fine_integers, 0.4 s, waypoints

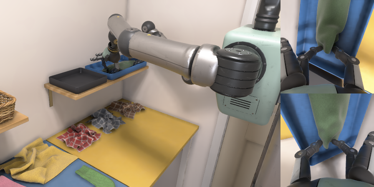R 755 -330 1137, 42 -7 -90, 91 2 42, 25, tips 0 -22 145, 23 102 129, 0 20 146, -23 102 129. L 758 -104 1137, 43 -31 -85, -90 -15 -40, 24, tips 0 22 145, 23 -101 131, 0 -20 147, -23 -101 131. Base. Camera -24 854 1549, 47 -79 -41, -84 -54 8
75544,-33009,113670,19455,19620,3620,2453,0,-2205,14486,2303,10241,12941,0,2018,14636,-2303,10208,12921,75755,-10361,113678,-21843,20022,-8434,2388,0,2178,14508,2303,-10093,13073,0,-1980,14677,-2303,-10060,13102,0,0,0

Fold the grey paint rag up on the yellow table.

71002,-32745,121804,17730,18080,5162,2470,0,-2273,14524,2303,10183,13016,0,1997,14628,-2303,10217,12910,71862,-6425,121916,-20677,17644,-11089,2354,0,2186,14513,2303,-10312,12874,0,-2013,14686,-2303,-10332,12838,11,10,1
